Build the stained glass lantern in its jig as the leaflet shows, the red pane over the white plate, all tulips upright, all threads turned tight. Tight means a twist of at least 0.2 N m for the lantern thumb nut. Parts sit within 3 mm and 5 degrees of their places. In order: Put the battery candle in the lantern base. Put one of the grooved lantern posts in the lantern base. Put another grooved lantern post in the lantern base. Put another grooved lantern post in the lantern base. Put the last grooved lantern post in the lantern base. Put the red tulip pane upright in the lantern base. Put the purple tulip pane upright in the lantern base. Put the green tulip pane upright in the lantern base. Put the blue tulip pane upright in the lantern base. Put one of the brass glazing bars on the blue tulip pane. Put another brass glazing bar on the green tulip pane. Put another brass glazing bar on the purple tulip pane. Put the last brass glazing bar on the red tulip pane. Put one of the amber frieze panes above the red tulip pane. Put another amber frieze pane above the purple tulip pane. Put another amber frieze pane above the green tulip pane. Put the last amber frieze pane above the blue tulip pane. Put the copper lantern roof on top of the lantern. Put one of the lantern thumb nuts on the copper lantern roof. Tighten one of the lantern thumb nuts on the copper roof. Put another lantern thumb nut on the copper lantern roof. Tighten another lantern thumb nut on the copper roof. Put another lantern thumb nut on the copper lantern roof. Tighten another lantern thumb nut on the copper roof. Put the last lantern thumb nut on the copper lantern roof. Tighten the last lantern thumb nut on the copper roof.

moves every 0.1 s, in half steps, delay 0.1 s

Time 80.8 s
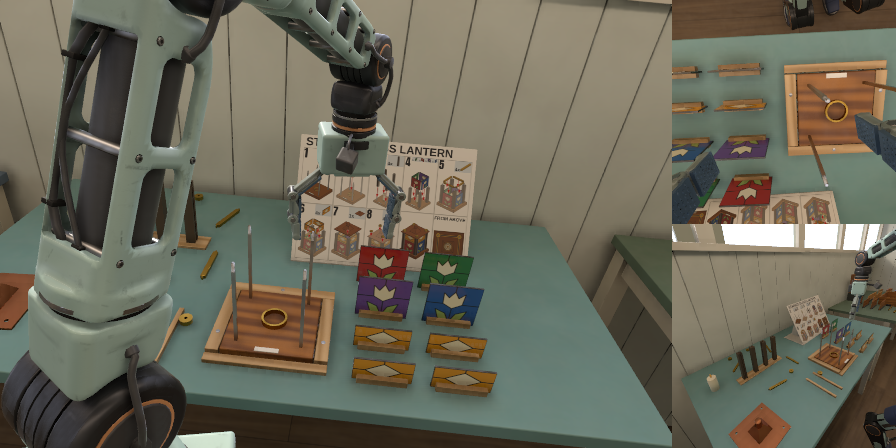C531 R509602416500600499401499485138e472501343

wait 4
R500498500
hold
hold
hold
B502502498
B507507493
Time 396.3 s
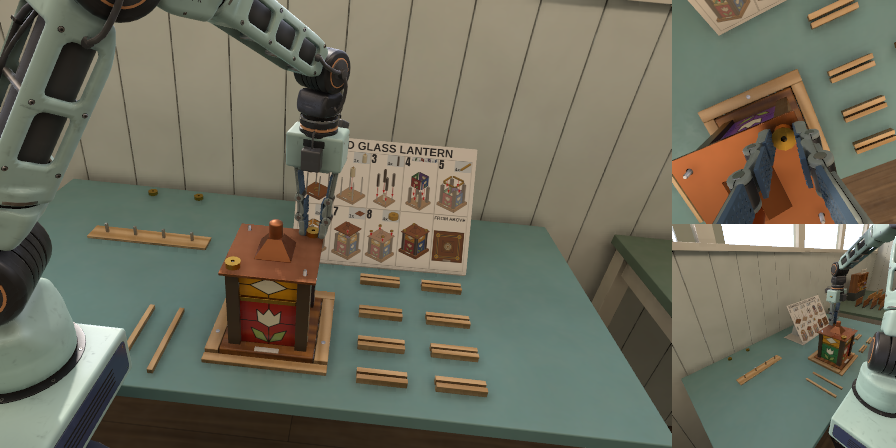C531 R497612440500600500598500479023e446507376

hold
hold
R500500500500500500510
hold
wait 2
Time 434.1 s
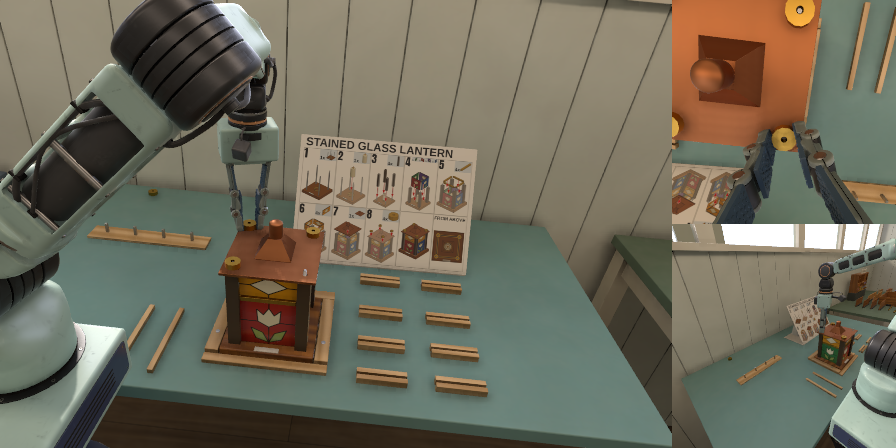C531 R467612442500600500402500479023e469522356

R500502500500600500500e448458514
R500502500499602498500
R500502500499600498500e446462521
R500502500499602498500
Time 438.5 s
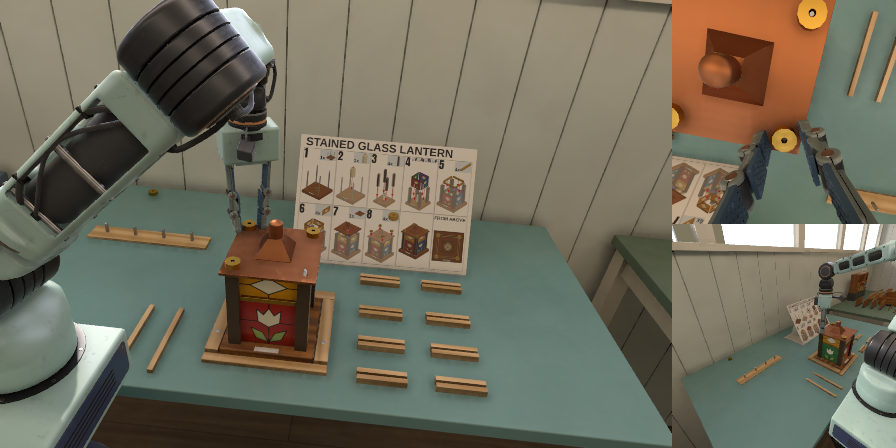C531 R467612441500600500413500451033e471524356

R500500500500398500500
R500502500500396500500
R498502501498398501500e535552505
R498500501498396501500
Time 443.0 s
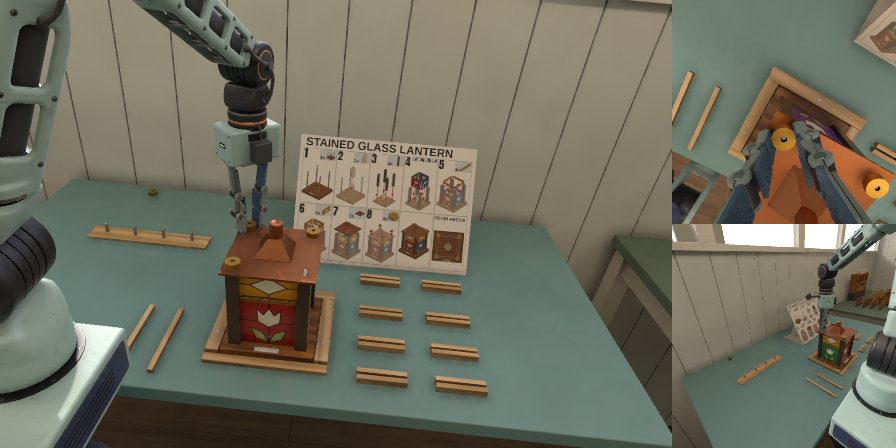C531 R467612441500600499581501558023e435501371

R500500500500594500500e486496509
R500500500500558500500
R500500500499520498500
hold
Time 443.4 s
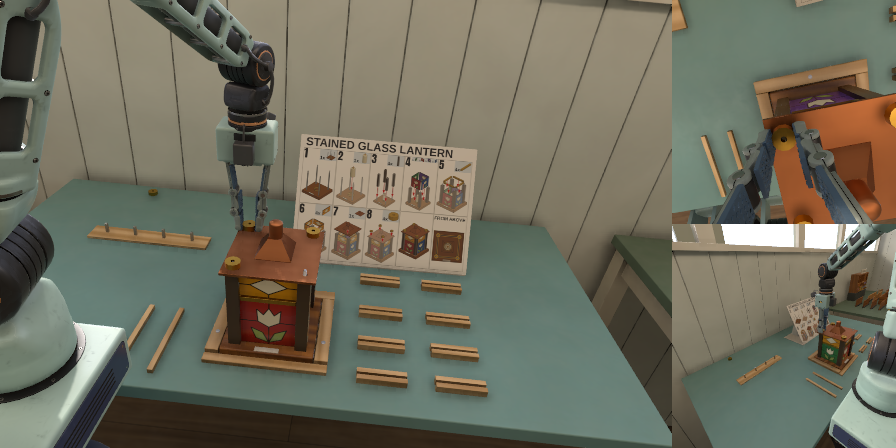C531 R467612441499600500600501498023e432500373

R500500500500500500500
hold
R500500500500500500510
hold
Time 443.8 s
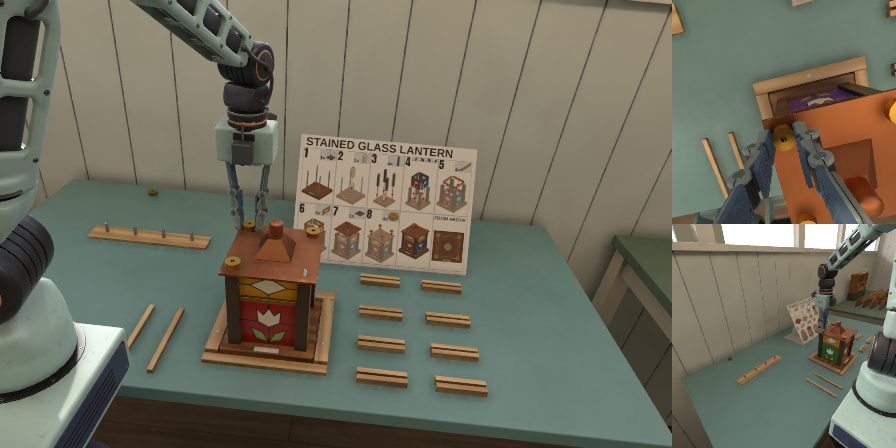C531 R467612441500600499600500496023e432500373

hold
hold
R500500500500492500500
R500500500500456500500
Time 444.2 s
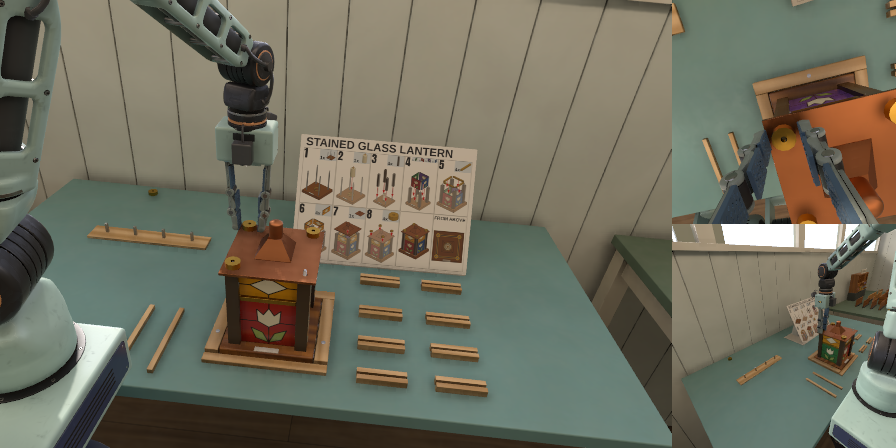C531 R467612441500600499600500497033e432500373

R500502500500418500500e514504491
R500502500500400500500
R502500499500396500500e523506486
R500500500500398500500
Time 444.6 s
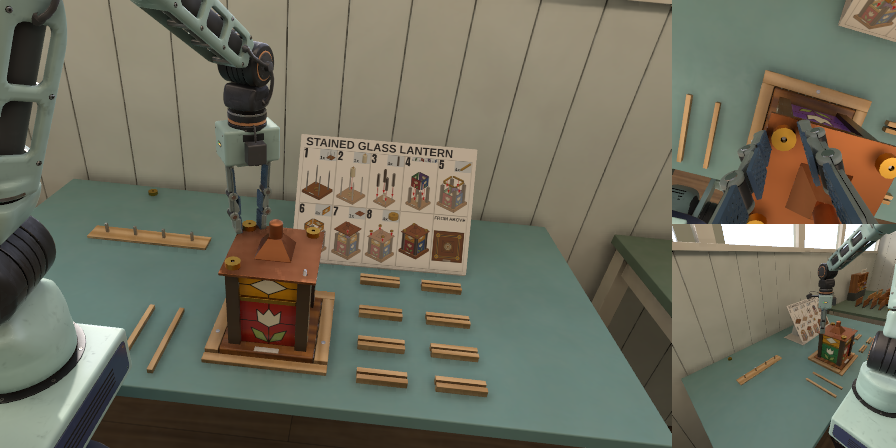C531 R467612441500600500583500555033e434501371

R500500500500400500500e528510484
R498500501498398501500
R502500499498396501500e538514481
R500500500500398500500
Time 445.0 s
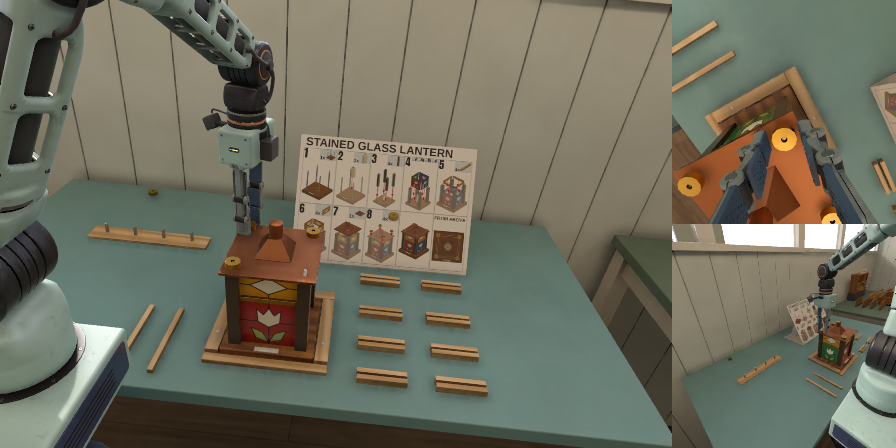C531 R467612441500600499520501598033e440503368

R499500498501396502500e545520476
R500500500501400502500
R503502501500400500500e554530477
R500502500500398500500
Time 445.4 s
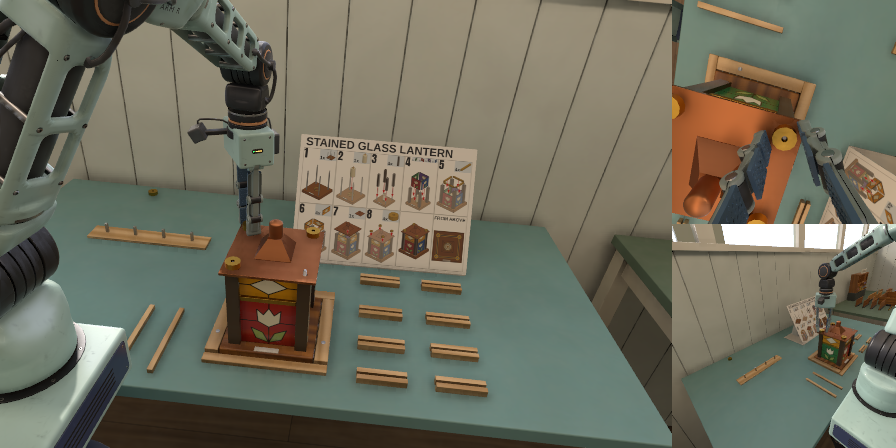C531 R467612441500600500445500584033e449507363

R499500498498398501500e556538479
R500500500498396501500
R499500503500396500500e556544485
R498500501500396500500
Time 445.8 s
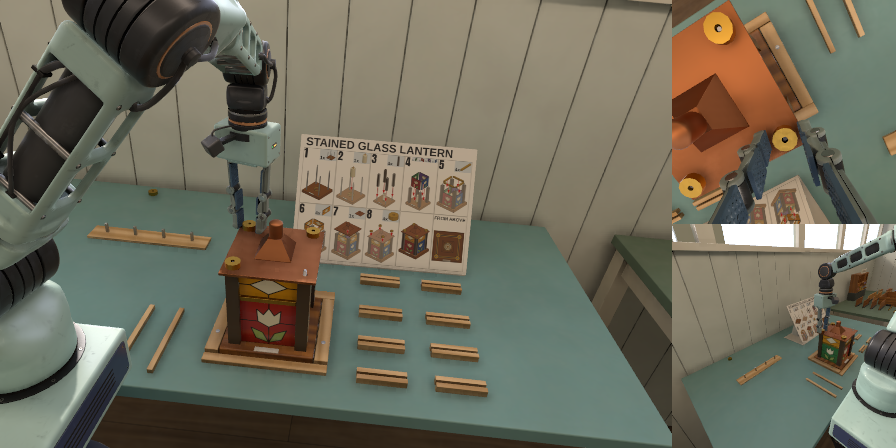C531 R467612441500600499402500521033e462515358

R499502498500396500500
R500502500500398500500e550552491
R500500500498400501500
R500500500498396501500
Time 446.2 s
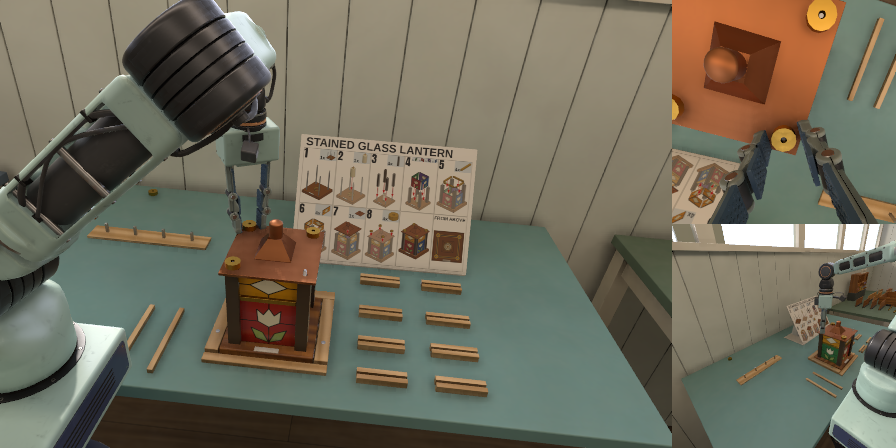C531 R467612441500600500416500445033e473525355

R500500500500396500500e540552499
R500500500500398500500
R500502500500398500500
R498502501500398500500e530550507
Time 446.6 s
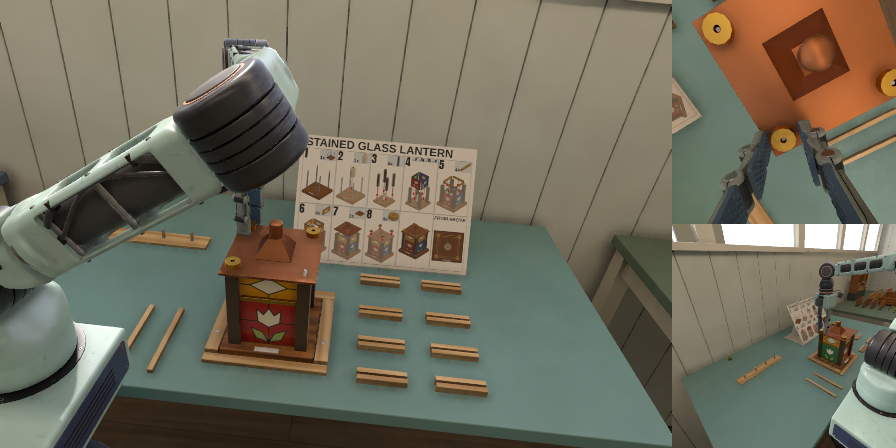C531 R467612441500600500480500402033e481536355

R500500500498398501500
R500500500498396501500
R500500500500406500500e522544509
R500500500500440500500
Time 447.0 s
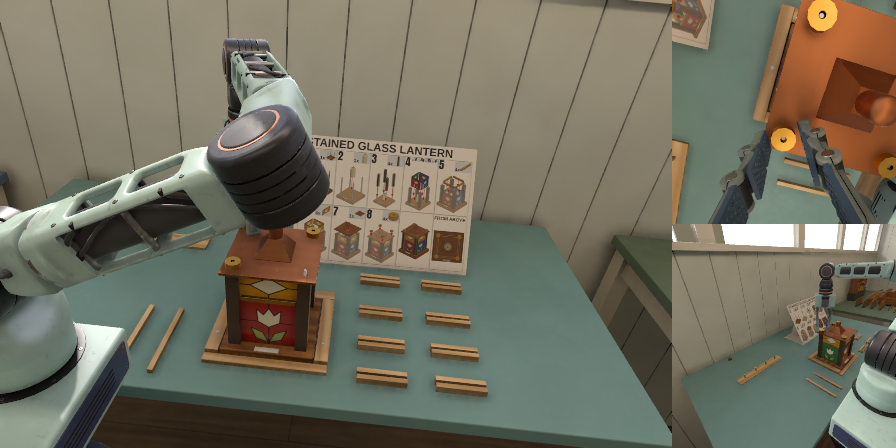C531 R467612441500600499555500416033e487547356

hold
hold
hold
R500500500500500500467
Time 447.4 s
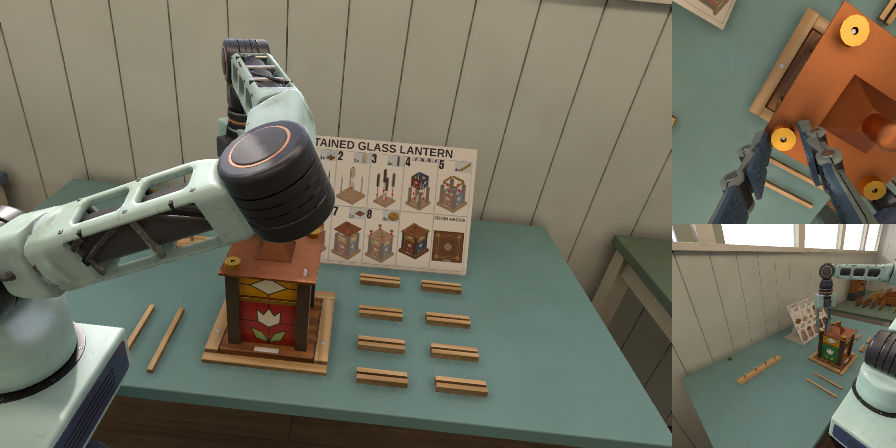C531 R467612441500600499568500427033e489550357

hold
hold
hold
R500500500500508500500
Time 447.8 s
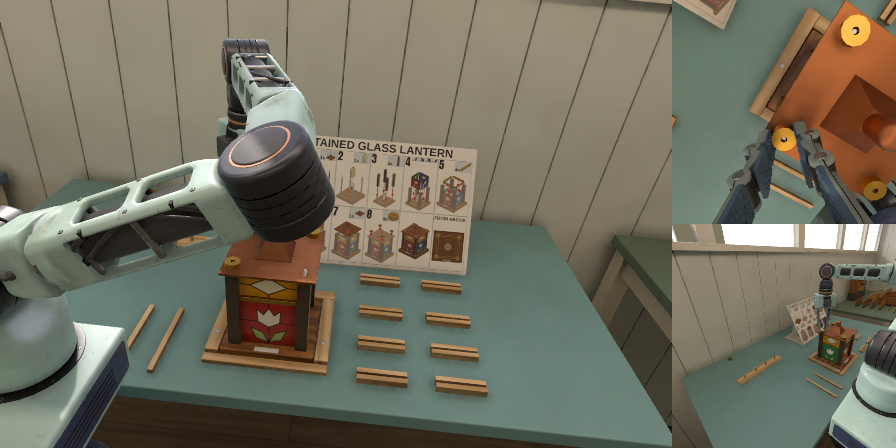C531 R467612442500600499568500427023e489550357

R500500500500544500500
R500500500500582500500
R499500498500596500500e478460493
R499500498500602500500
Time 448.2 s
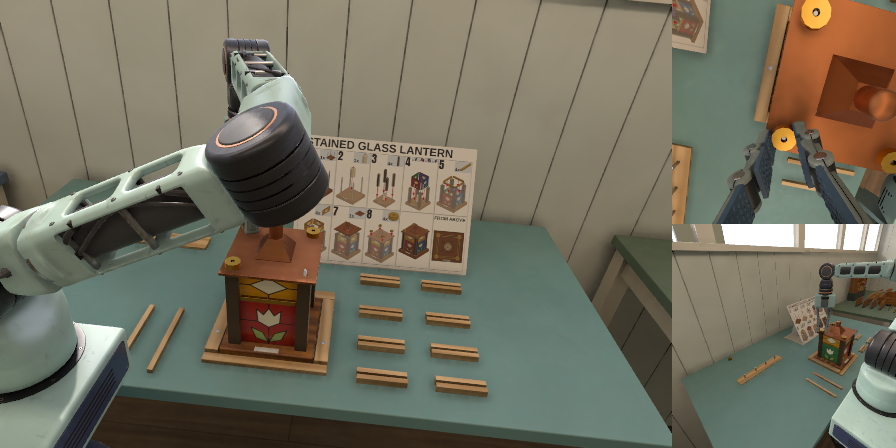C531 R467612442500600500533500405023e487546356

R499500498499602498500
R499500498499602498500e470452498
R499500498499600498500
R499500498500600500500
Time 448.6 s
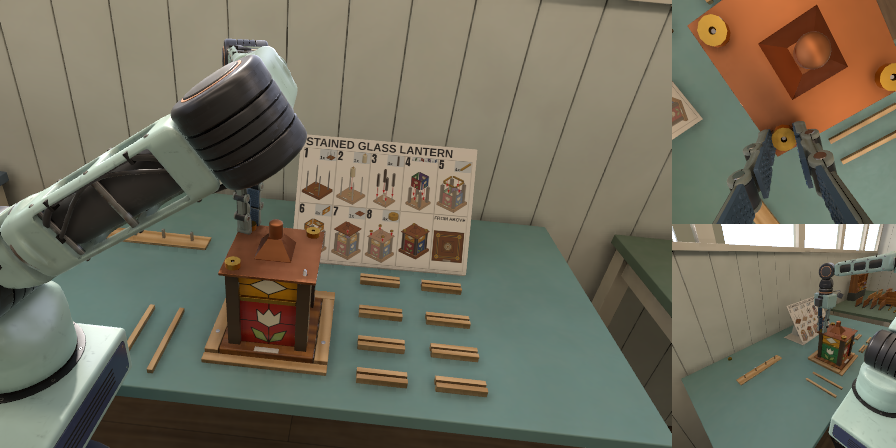C531 R467612442500600500457500410023e481536355

R499500498500600500500e463452502
R499500498499602498500
R499500498499600498500e456452509
R499500498499600498500
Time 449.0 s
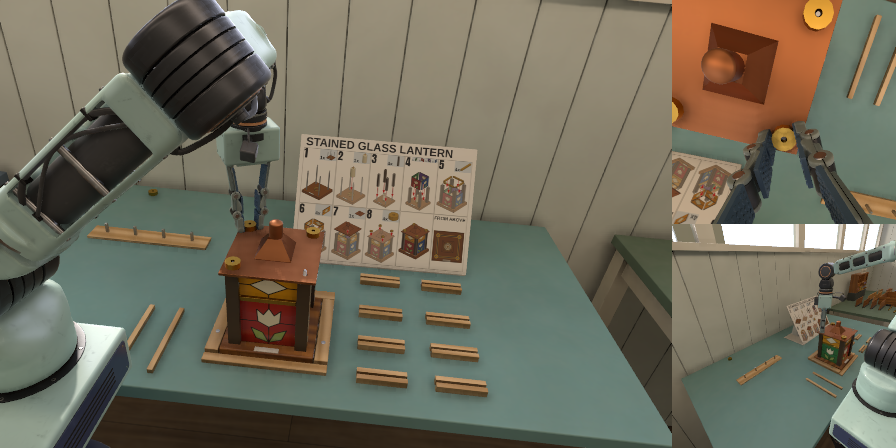C531 R467612442500600500407500464023e472525356

R499500498500602500500
R499500498500602500500e450458515
R499500498500600500500
R500500500499600498500
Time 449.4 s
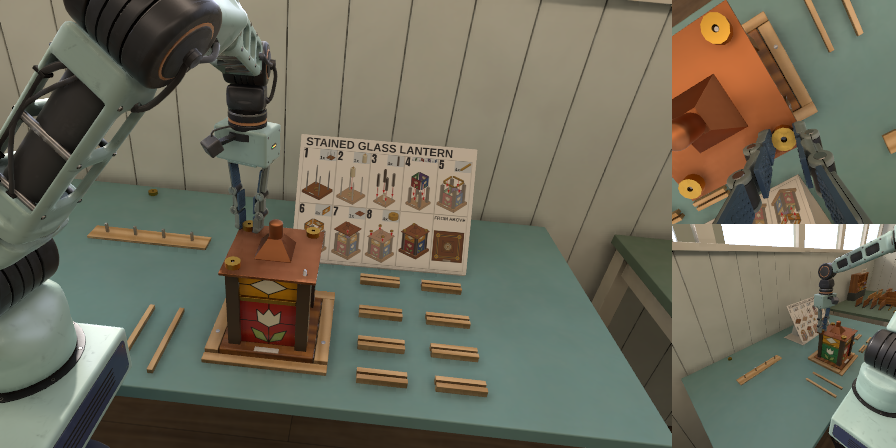C531 R467612442499600500409499541023e462515358

R500500500497600499500e449466524
R500500500497602499500
R499500498499600498500e449472524
R499500498499600498500
